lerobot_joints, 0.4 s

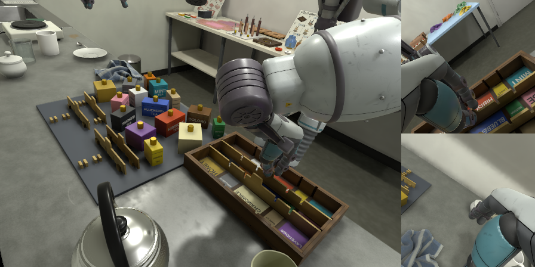R joints 19 68 12 108 66 -79 13, 591 -572 1163, 0 0 -100, 100 0 0, 119, tips 21 -14 152, 30 130 154, 6 130 155. L joints 93 42 -104 82 114 -105 -144, 592 275 961, -10 -3 -99, 99 -7 -10, 0, tips 22 -47 153, 34 -67 154, 9 -67 155. Torso joints 554. Base. Camera 1030 478 1339, -57 -59 -56, -76 64 10
{"right_j1.pos": 18.7, "right_j2.pos": 68.2, "right_j3.pos": 11.8, "right_j4.pos": 108.4, "right_j5.pos": 65.6, "right_j6.pos": -79.5, "right_j7.pos": 13.1, "right_grip.pos": 100, "right_thumb_x.pos": 21.3, "right_thumb_y.pos": -13.6, "right_thumb_z.pos": 151.9, "right_index_x.pos": 29.9, "right_index_y.pos": 129.6, "right_index_z.pos": 153.6, "right_middle_x.pos": 5.8, "right_middle_y.pos": 130.3, "right_middle_z.pos": 154.5, "left_j1.pos": 93.4, "left_j2.pos": 41.7, "left_j3.pos": -103.6, "left_j4.pos": 82.5, "left_j5.pos": 114.0, "left_j6.pos": -105.1, "left_j7.pos": -143.8, "left_grip.pos": 0, "left_thumb_x.pos": 21.7, "left_thumb_y.pos": -46.6, "left_thumb_z.pos": 152.8, "left_index_x.pos": 33.9, "left_index_y.pos": -66.9, "left_index_z.pos": 154.5, "left_middle_x.pos": 9.1, "left_middle_y.pos": -66.8, "left_middle_z.pos": 154.7, "t1.pos": 554.3, "forward.pos": 0.0, "left.pos": 0.0, "turn_left.pos": 0.0}

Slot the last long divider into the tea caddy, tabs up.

{"right_j1.pos": 18.7, "right_j2.pos": 68.2, "right_j3.pos": 11.8, "right_j4.pos": 108.5, "right_j5.pos": 65.6, "right_j6.pos": -79.5, "right_j7.pos": 13.1, "right_grip.pos": 100, "right_thumb_x.pos": 21.2, "right_thumb_y.pos": -13.5, "right_thumb_z.pos": 151.9, "right_index_x.pos": 30.0, "right_index_y.pos": 129.5, "right_index_z.pos": 153.6, "right_middle_x.pos": 5.7, "right_middle_y.pos": 130.2, "right_middle_z.pos": 154.5, "left_j1.pos": 93.4, "left_j2.pos": 41.8, "left_j3.pos": -103.5, "left_j4.pos": 82.4, "left_j5.pos": 114.2, "left_j6.pos": -104.9, "left_j7.pos": -143.5, "left_grip.pos": 2, "left_thumb_x.pos": 21.7, "left_thumb_y.pos": -45.6, "left_thumb_z.pos": 152.8, "left_index_x.pos": 33.8, "left_index_y.pos": -67.7, "left_index_z.pos": 154.3, "left_middle_x.pos": 9.1, "left_middle_y.pos": -67.9, "left_middle_z.pos": 154.8, "t1.pos": 554.3, "forward.pos": 0.0, "left.pos": -0.1, "turn_left.pos": 0.0}
